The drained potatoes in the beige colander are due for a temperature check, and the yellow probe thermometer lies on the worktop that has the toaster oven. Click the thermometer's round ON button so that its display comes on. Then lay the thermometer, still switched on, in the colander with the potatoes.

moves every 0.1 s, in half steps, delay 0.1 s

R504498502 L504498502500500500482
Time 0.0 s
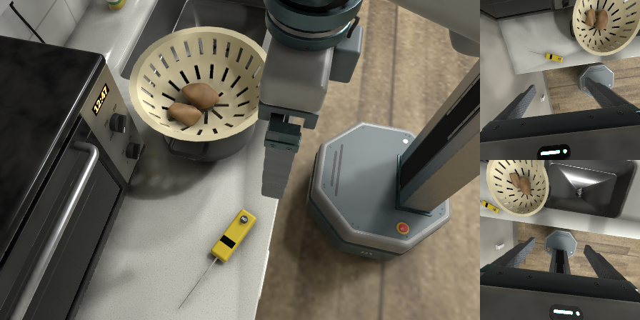C562 R537579419500600500523500597128e563530498 L513593307500600500523500597128e589539271

L502514502500492500500
L498538504500482500472
L491570505500468500500
L487594507500456500470
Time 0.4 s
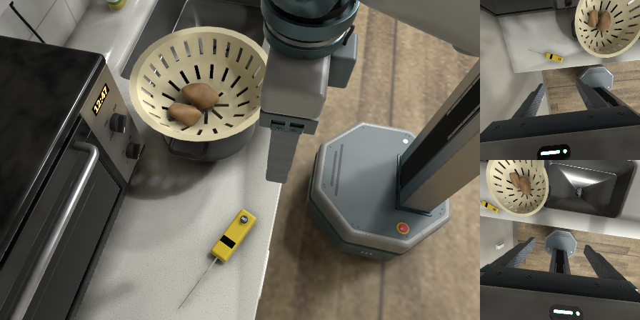C562 R537579419500600500523500597128e563530498 L512599307500600500514500599082e588541271

L485612509500448500500
L483620510500442502469
L483624510500442502500
L485624511500440502478
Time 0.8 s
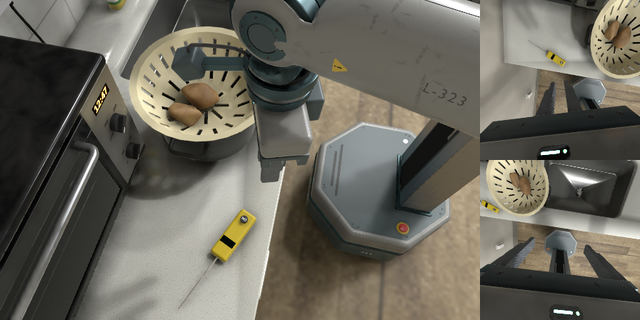C562 R537579419500600500523500597128e563530498 L509619308500600500481500598021e584545270

L485624509500442500500
L485624509500440502500
L485624507500442502500
L487622507500442502500
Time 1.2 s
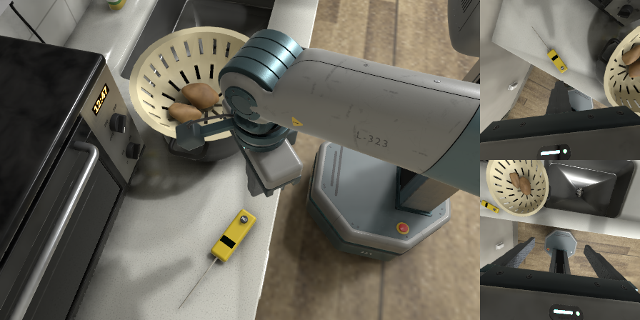C562 R537579419500600500523500597128e563530498 L505641310500600500448501586000e577548271

L489614507500446502500
L491604507502450502500
L493590505502458502500
L494578503500466502500
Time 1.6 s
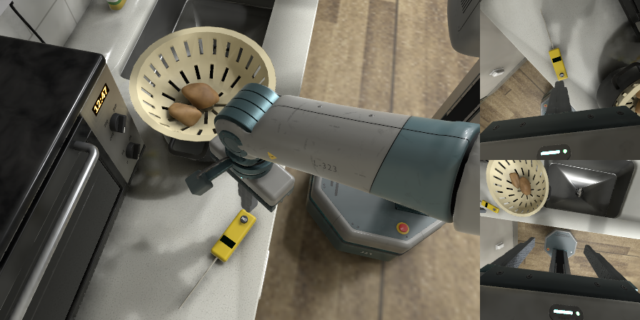C562 R537579419500600500523500597128e563529498 L503660311500600500425500566000e569553273

L496564504500476502500
L498550504
L500534504
hold
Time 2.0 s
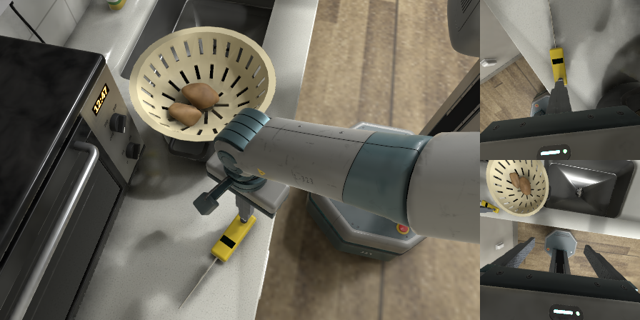C562 R537579419500600500523500597128e563529498 L502670311500600500418500558000e564556274

hold
hold
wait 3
L504494502
hold
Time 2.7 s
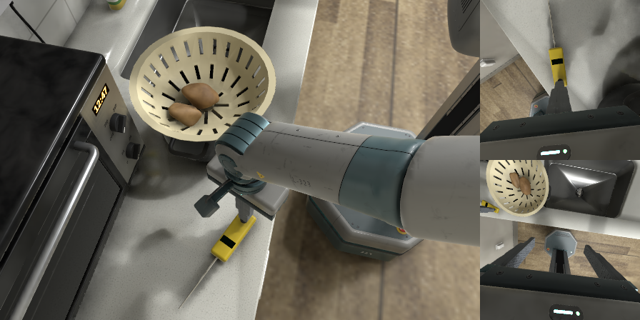C562 R537579419500600500523500597128e563530498 L502671311500600500419500558000e563556274

hold
hold
hold
L504500502
L502504502
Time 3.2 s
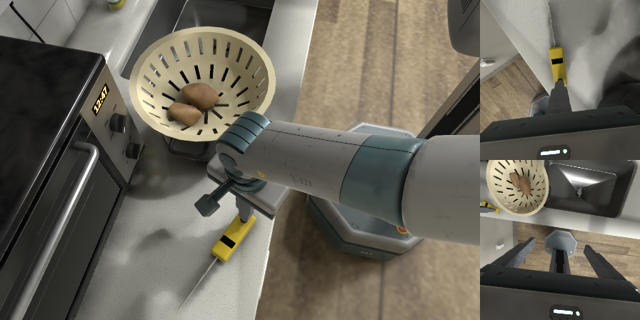C562 R537579419500600500523500597128e563530498 L502671311500600500419500558000e564556274

L502508502500500498500
L502510502
L502510502
L502512502
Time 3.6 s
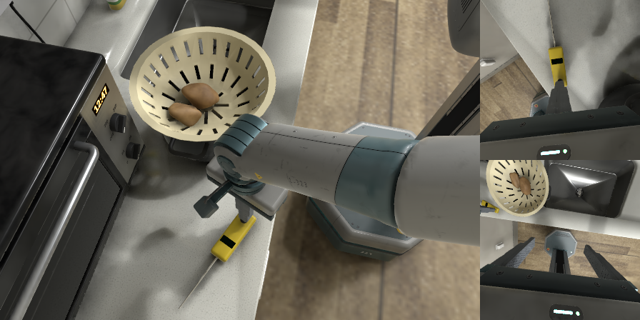C562 R537579419500600500523500597128e563530498 L502673311501600500418501558000e562557275

L502510502
L502510500
L502510500
L504512500
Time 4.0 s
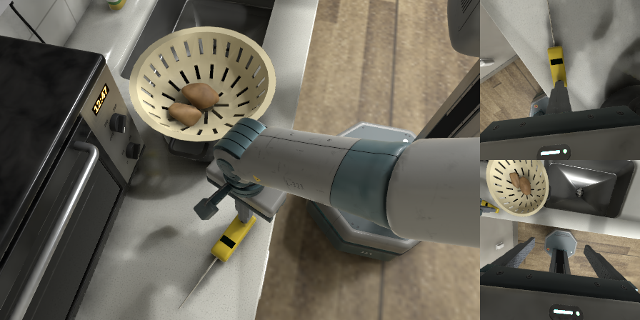C562 R537579419500600500523500597128e563529498 L502675311501600500419501558000e561558275

L504512502
L504512502
L502498502
hold
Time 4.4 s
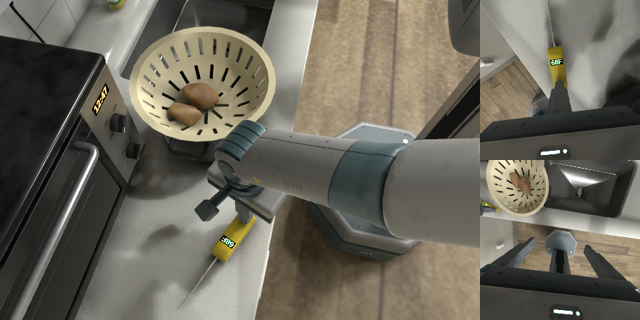C562 R537579419500600500523500597128e563529498 L502676311500600500418500558000e560558275

L504498500
hold
L504498500
hold
hold
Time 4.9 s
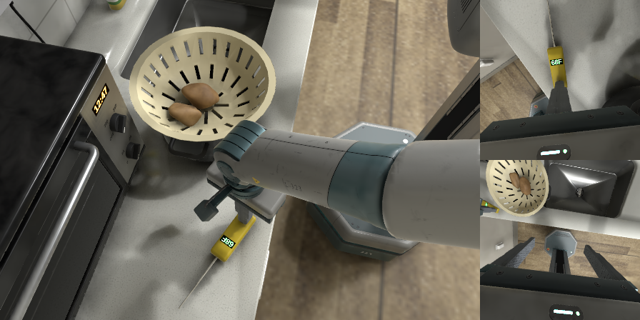C562 R537579419500600500523500597128e563530498 L502676311501600500419500558000e561558275

L504490502
L504478500500500500540
L495476489500500500540
L484480474500500500540
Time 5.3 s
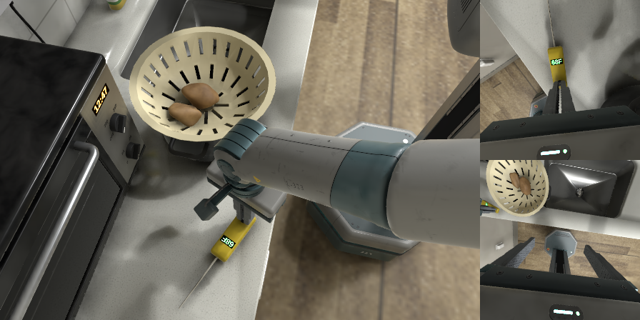C562 R537579419500600500523500597128e563530498 L502674311501600500419500558037e562557274

L475492466500500500529
L473504463
L482508472
hold
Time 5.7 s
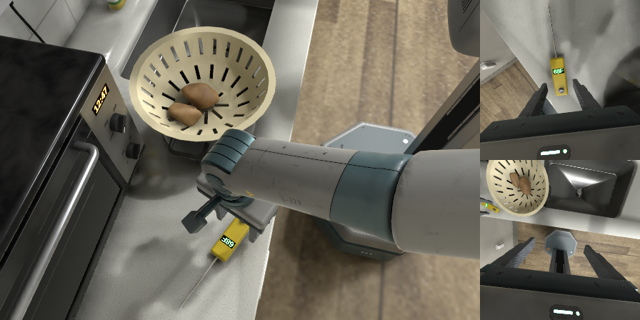C562 R537579419500600500523500597128e563530498 L498674305501600500419501558066e562560274

hold
hold
hold
hold
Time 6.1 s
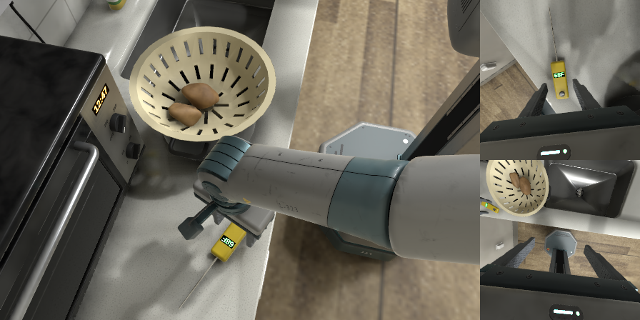C562 R537579419500600500523500597128e563530498 L497674304501600500419501558066e562560273

L500514500500500502500
L498528500500500502486
L498534500
L500526502
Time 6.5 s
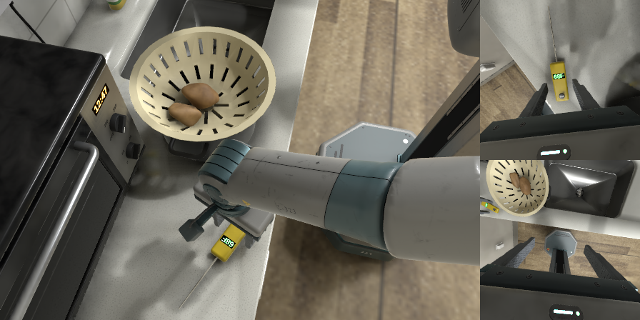C562 R537579419500600500523500597128e563530498 L497678304500600500419500558052e560561274

L502514502
hold
hold
L502496500500500502460
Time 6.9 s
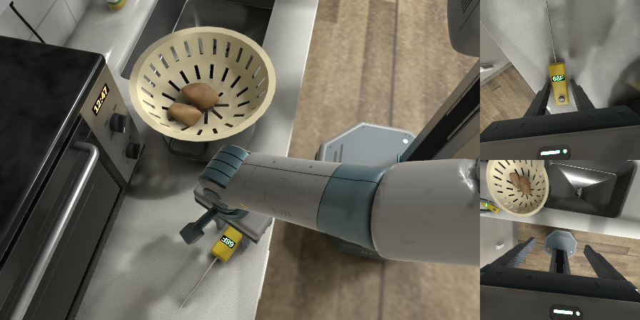C562 R537579419500600500523500597128e563529498 L497680304500600500419500558052e559562274

L502496500500500502460
L502496500500500500460
L502498502500500500490
L502494502500500500490
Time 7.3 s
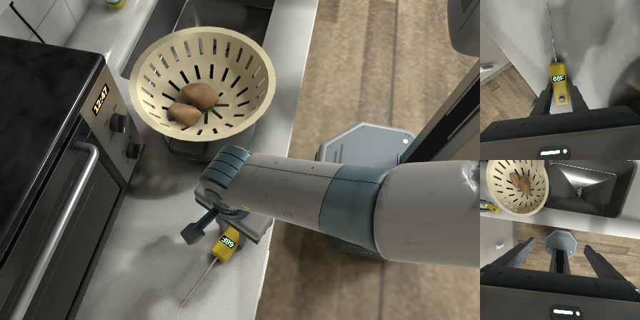C562 R537579419500600500523500597128e563530498 L497680304500600500419500558037e560562274

L502476504500500500490
L503450508500500502500
L501418512497504506500
L501394516497506512500
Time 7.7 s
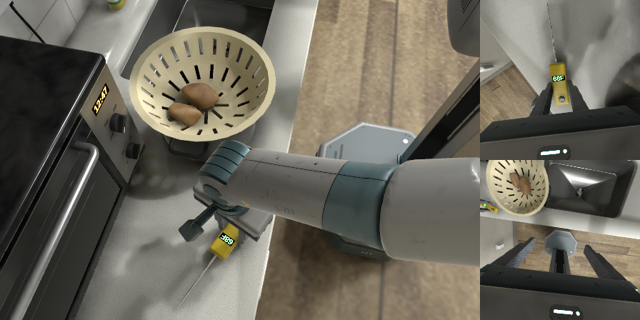C562 R537579419500600500523500597128e563530498 L496674305498600500419499558037e562560273

L498374520497508514500
L498364526497510516500
L497364536496510518500
L496368548496510518500
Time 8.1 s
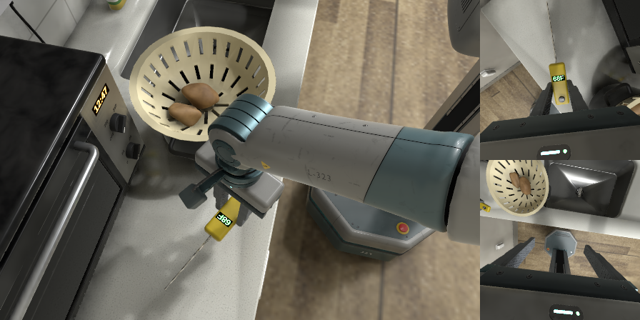C562 R537579419500600500523500597128e563530498 L495652309489599498423492563037e572551272

L494380570496510518500
L492394590496510518500
L490418612496510520500
L488440625496510520500
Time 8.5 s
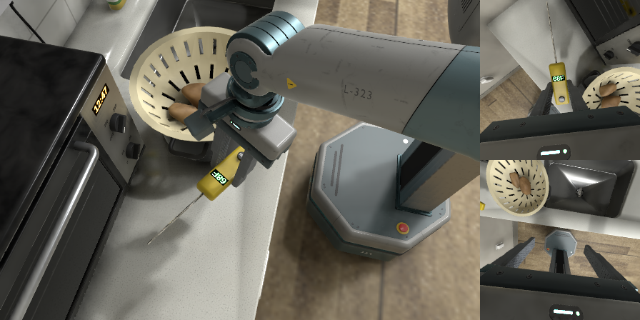C562 R537579419500600500523500597128e563530498 L494633322478597497428486567037e574539278

L490466636496512520500
L489484640498512518500
L489498640498512518500e435472574
L490504634500510518500e424504557
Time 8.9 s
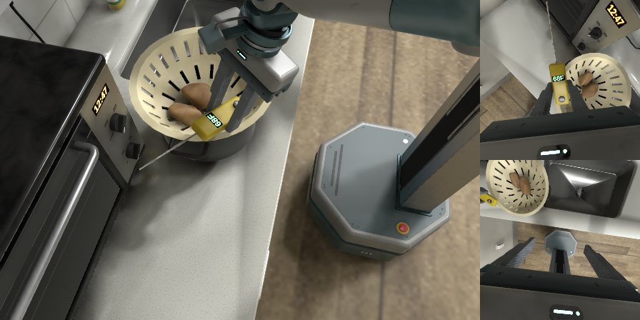C562 R537579419500600500523500597128e563530498 L491629345467594496434480572037e566528292

L491508622501510516500e420530539
L492510606501508514500e423538533
L494512588501506512500e431540530
L496514570501506510500e443536527
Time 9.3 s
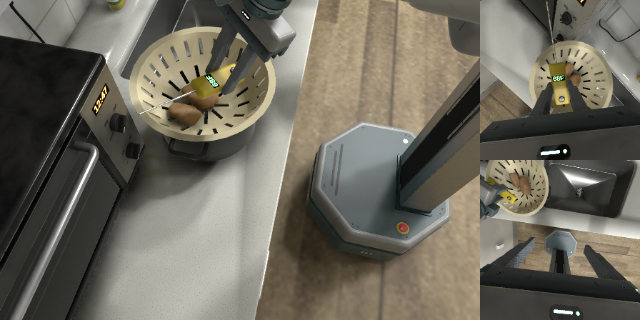C562 R537579419500600500523500597128e563529498 L489631364459591497439476576037e553532299

L498508546e462526517
L500504522500502504500e479516508
hold
hold
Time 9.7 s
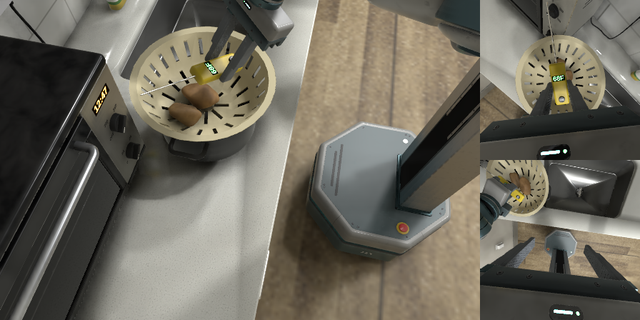C562 R537579419500600500523500597128e563529498 L489633370456590497441474577037e549536301

hold
hold
L504516504500496500500
L503536506498492498500e466526515
L505558507496488498500e450544518
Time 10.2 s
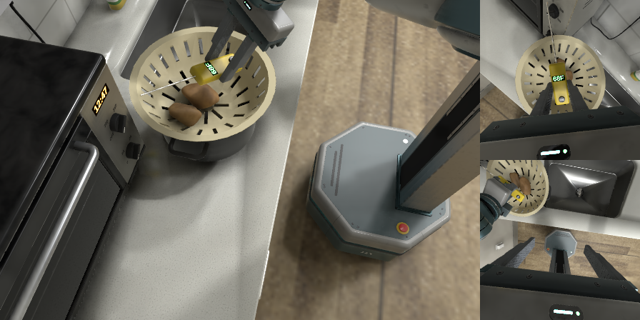C562 R537579419500600500523500597128e563530498 L489634370456590497440474576037e547537302

L503566506496486498500e446546523
L504568504498488498500
L504562502498490498500
L506552503
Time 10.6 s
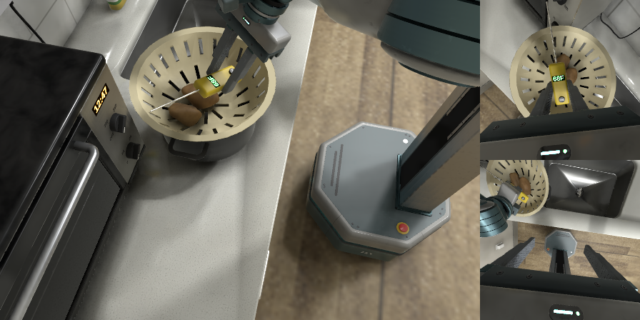C562 R537579419500600500523500597128e563529498 L489646371458591492434476572037e539543306

L506542503
L504530502
L504522500
L502510500
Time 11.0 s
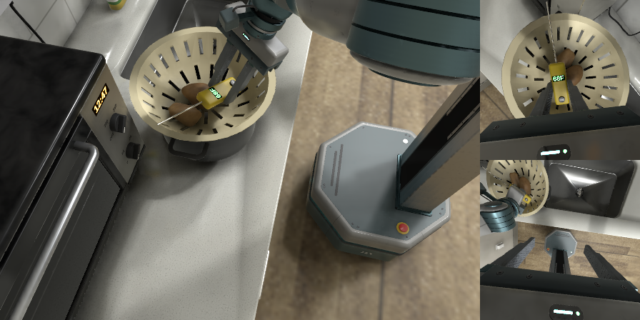C562 R537579419500600500523500597128e563529498 L489653371459591491433477571037e536546308

hold
hold
hold
L502498502500500500511
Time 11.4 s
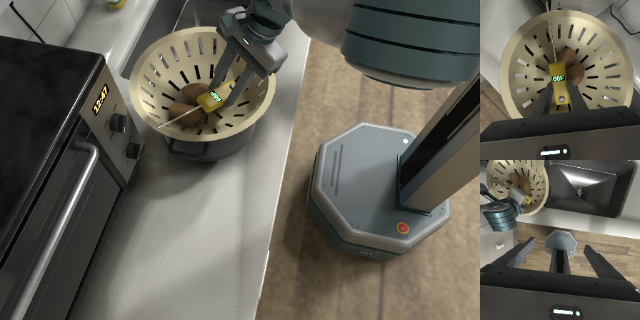C562 R537579419500600500523500597128e563529498 L489654371459591491433477571037e536547308

hold
hold
hold
L508490503
L514474503
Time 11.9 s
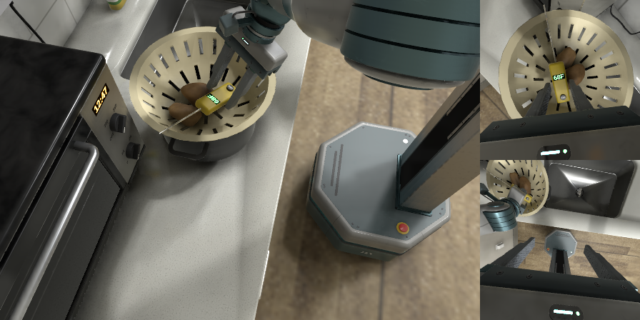C562 R537579419500600500523500597128e563529498 L489654371459591491433477571048e536547308

L524452504
L532430505
L538414498500500500507
L540402484e558460463
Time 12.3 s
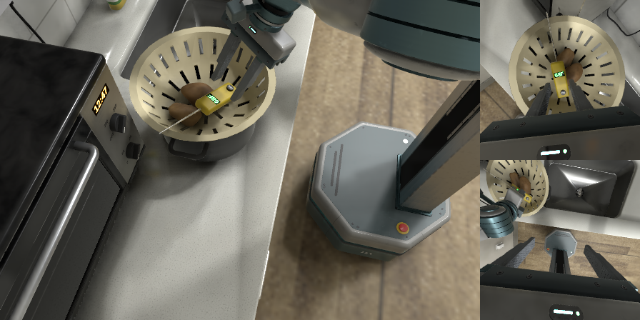C562 R537579419500600500523500597128e563529498 L493644371459591491433477571053e541541306

L539400473500500500540e565466452
L535406465500500500540e565474450
L531418467498500500540e556480457
L527430470498500500533
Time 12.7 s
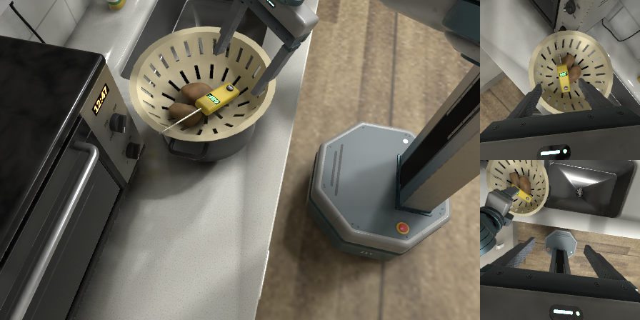C562 R537579419500600500523500597128e563529498 L499628366459591492433476571124e553535297

L518448480
L511470491
hold
L504496500
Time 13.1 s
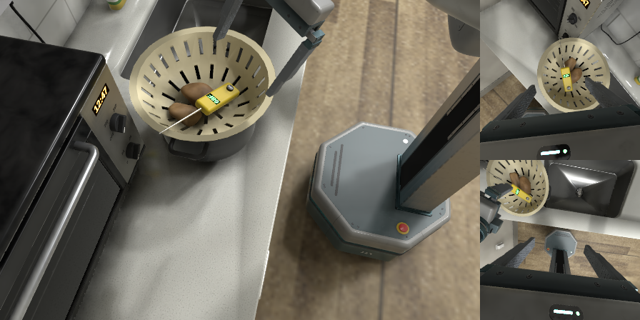C562 R537579419500600500523500597128e563530498 L501622363459591491433477571128e557534294

hold
hold
hold
hold
L502498502
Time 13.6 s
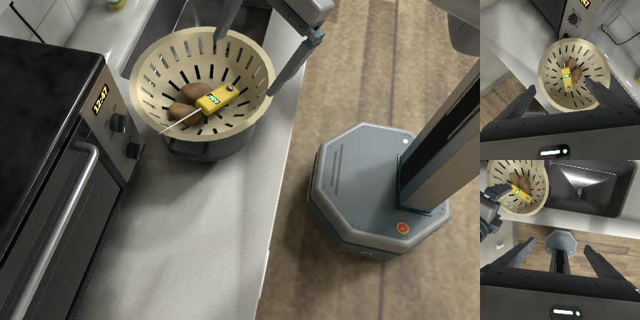C562 R537579419500600500523500597128e563529498 L501622363459591491433477571128e558534294

hold
hold
hold
hold
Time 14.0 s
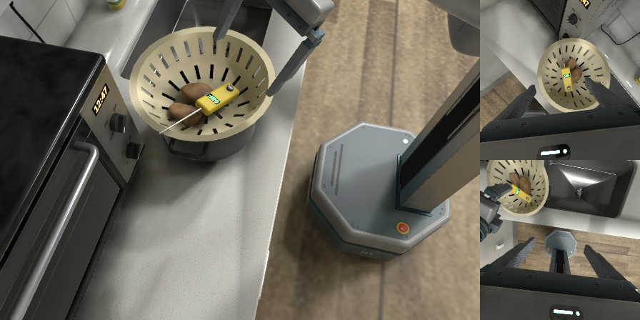C562 R537579419500600500523500597128e563529498 L501622363459591491433477571128e557534294

hold
hold
hold
hold
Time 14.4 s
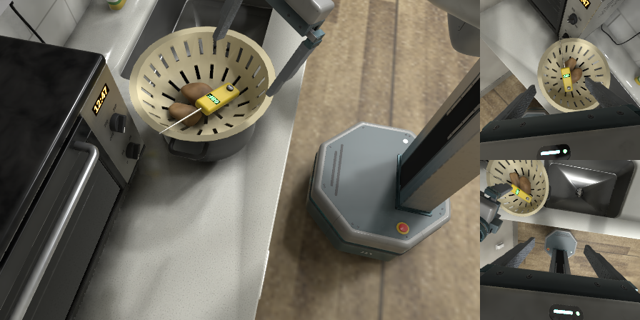C562 R537579419500600500523500597128e563529498 L501622363459591491433477571128e557534294

hold
hold
hold
hold
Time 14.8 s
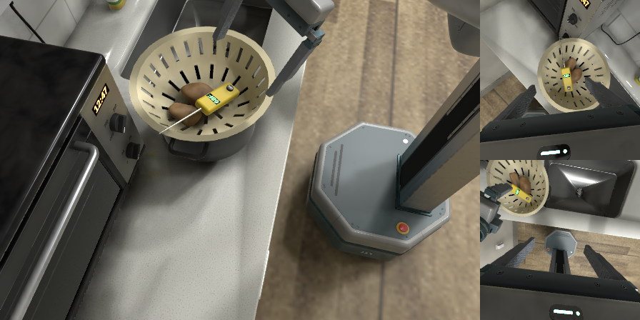C562 R537579419500600500523500597128e563529498 L501622363459591491433477571128e557534294

done
